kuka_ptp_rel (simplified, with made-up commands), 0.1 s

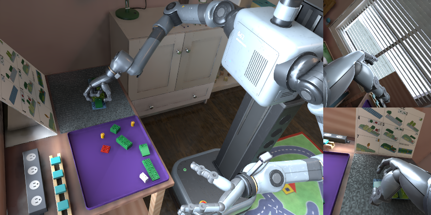R joints 26 70 -57 101 26 -38 95, 601 -305 48, 11 33 -94, 91 -41 -3, 28, tips 17 16 108, 27 77 110, 6 44 75, -13 40 67. L joints -31 32 1 130 -24 -11 149, 498 320 296, 78 -62 2, -62 -78 8, 96, tips 17 13 122, 29 -106 123, 6 -107 125, -18 -107 121. Torso joints 646. Base. Camera 731 543 849, -34 -63 -70, -92 38 10

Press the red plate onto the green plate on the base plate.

R: PTP_REL {A1 1.48, A2 -3.52, A3 -0.52, A4 0.44, A5 -2.30, A6 -6.29, A7 1.64}
R: GRIP(26.3)
